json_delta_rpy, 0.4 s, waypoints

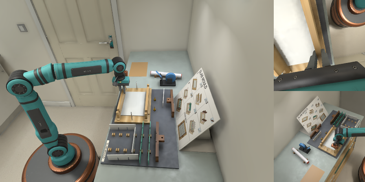R 620 89 79, 1 0 -100, -96 29 -1, 14. Camera 593 -861 845, 10 77 -63, 98 -19 -7

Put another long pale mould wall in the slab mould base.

{"arm": {"position": {"x": 0.0, "y": 0.1, "z": -4.0}, "rotation": {"roll": -0.1, "pitch": 0.3, "yaw": -0.3}, "grip": 0.00}}
